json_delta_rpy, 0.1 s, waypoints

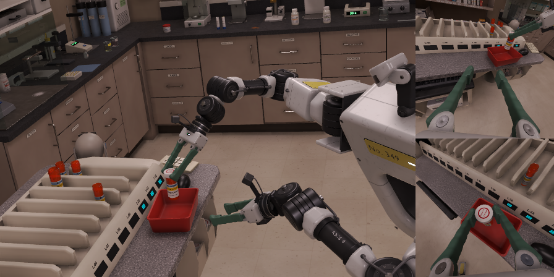R 503 -631 174, 73 2 -68, 3 -100 0, 40. L 507 -303 164, 37 -85 -38, -92 -40 0, 57. Camera 1217 996 1030, -43 -81 -39, -85 51 -12

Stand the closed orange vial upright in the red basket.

{"right": {"position": {"x": 0.2, "y": 0.1, "z": -50.0}, "rotation": {"roll": 0.1, "pitch": 0.2, "yaw": 0.3}, "grip": 0.01}, "left": {"position": {"x": 0.2, "y": 0.4, "z": 0.2}, "rotation": {"roll": 0.1, "pitch": 0.1, "yaw": -0.3}}}
